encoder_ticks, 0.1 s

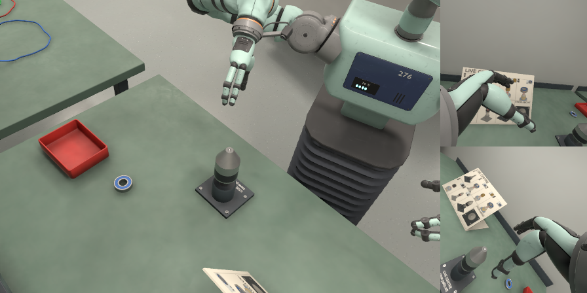R joints 30 93 16 135 103 -87 78, 430 -283 299, 32 10 -94, 94 9 33, 81, tips 13 -10 103, 18 89 104, 3 90 105. L joints 70 52 -18 102 101 -76 90, 563 96 349, 0 -84 -55, -100 5 -8, 81, tips 13 10 103, 18 -89 104, 3 -89 105. Torso joints 223. Base. Camera 993 -79 806, -61 -25 -75, -46 88 8
2392,3106,2229,3583,3223,1055,2936,81,13,-10,103,18,89,104,3,90,105,2842,2645,1842,3205,3192,1178,3076,81,13,10,103,18,-89,104,3,-89,105,223,0,0,2048

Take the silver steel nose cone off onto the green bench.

2526,3119,2040,3581,3216,1133,2745,81,13,-10,103,18,89,104,3,90,105,2845,2646,1843,3205,3194,1177,3078,81,13,10,103,18,-89,104,3,-89,105,222,0,0,2048
